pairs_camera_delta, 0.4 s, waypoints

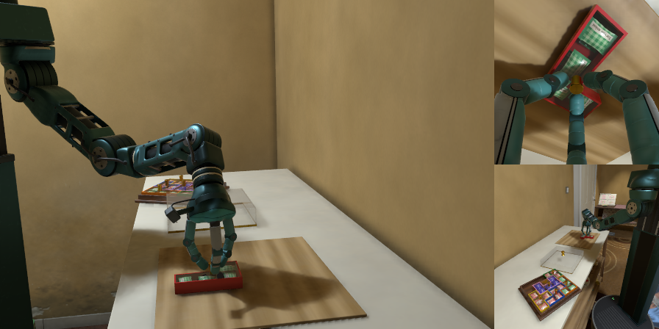R -68 195 962, 3 98 18, -26 -17 95, 21, tips 0 -20 153, 16 9 153, -16 9 153. Base. Camera 1214, -3 -98 -18

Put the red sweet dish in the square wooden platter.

position x=+0 y=+7 z=+1 rotation rx=-0.1 ry=+0.0 rz=-0.1 grip=-21 thumb thumb_x=+0 thumb_y=+9 thumb_z=+0 index index_x=-5 index_y=-3 index_z=+0 middle middle_x=+8 middle_y=-5 middle_z=+0 | base forward=+0 left=+0 turn_left=+0.0
